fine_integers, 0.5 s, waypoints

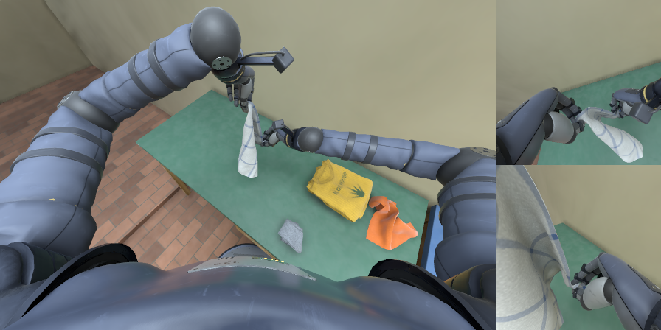R 539 -34 1019, 0 57 -82, 100 0 0, 0, tips 15 44 122, 21 55 125, 4 55 124, -12 52 122, -28 54 109. L 502 31 1223, 0 -1 -100, -98 17 0, 0, tips 15 -46 122, 21 -58 125, 4 -55 124, -13 -53 122, -28 -55 109. Base. Head 3 58. Camera 119 4 1528, 53 3 -85, 5 -100 0
53919,-3448,101908,-18697,-18759,-5961,0,1473,4351,12169,2125,5487,12488,378,5480,12373,-1240,5176,12179,-2789,5370,10920,50199,3064,122334,20173,-24044,73,0,1524,-4560,12168,2061,-5751,12481,391,-5492,12405,-1257,-5299,12190,-2777,-5476,10887,0,0,0,519,10139

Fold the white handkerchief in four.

53651,-4329,102348,-18692,-19263,-5530,0,1657,5045,11971,2076,4943,12290,382,5413,12342,-1240,5146,12177,-2780,5338,10920,50187,3653,121719,20164,-24085,26,0,1640,-5130,11933,2022,-5126,12259,403,-5476,12405,-1258,-5293,12191,-2774,-5525,10902,-2,0,10,490,10137
